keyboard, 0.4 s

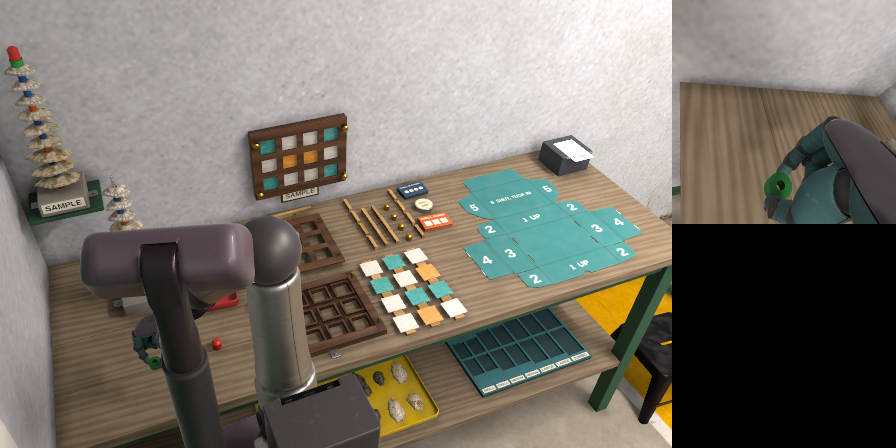R -380 1051 805, -5 99 -16, -96 0 28, 9, tips 15 30 124, 15 64 125, 7 45 63, -10 42 56, -22 41 51. Base. Camera 1152, 0 64 77, 100 -1 0

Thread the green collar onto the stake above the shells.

> a23 r77 w44 e10 x9
